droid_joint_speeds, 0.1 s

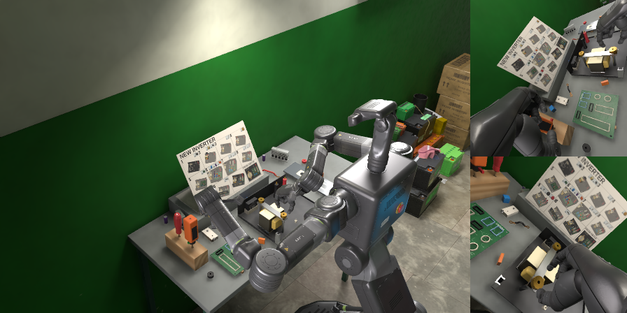R joints 81 1 -95 121 45 -105 109, 306 88 150, 0 -1 -100, 100 10 0, 23, tips 16 22 124, 13 76 127, 7 43 74, -10 40 66, -21 39 60. L joints 78 97 -66 108 113 -68 -31, 357 430 274, 0 0 -100, -75 66 0, 20, tips 17 -22 107, 17 -72 108, 6 -43 74, -10 -40 66, -21 -39 59. Torso joints 361. Base. Camera -527 1189 1375, 58 -57 -57, -70 -71 -1

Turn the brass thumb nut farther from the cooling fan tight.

[-0.04, 0.01, -0.05, -0.02, -0.06, 0.04, 0.00, 0.77, 0.000, 0.000, 0.000, 0.000, 0.000, 0.000, 0.000, 0.000, 0.000, 0.000, 0.000, 0.000, 0.000, 0.000, 0.000, 0.00, 0.00, 0.00, 0.00, 0.00, 0.00, 0.00, 0.78, 0.000, 0.000, 0.000, 0.000, 0.000, 0.000, 0.000, 0.000, 0.000, 0.000, 0.000, 0.000, 0.000, 0.000, 0.000, 0.000, 0.000, 0.000, 0.00]
